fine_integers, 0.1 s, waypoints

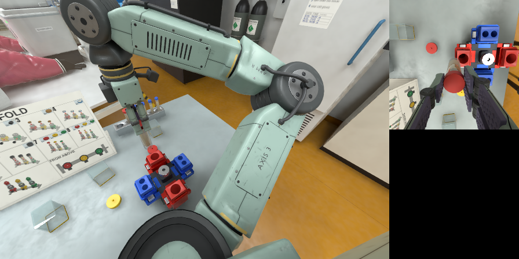R 565 45 268, 1 0 -100, -95 -32 -1, 31. Base. Head -17 46. Camera 233 -24 549, 67 -20 -72, -29 -96 0
56545,4510,26824,-25500,18220,-202,3057,0,0,0,-2981,8007

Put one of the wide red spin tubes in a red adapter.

54145,3322,25235,-25493,18414,-37,122,16,-28,-2,-2970,8007
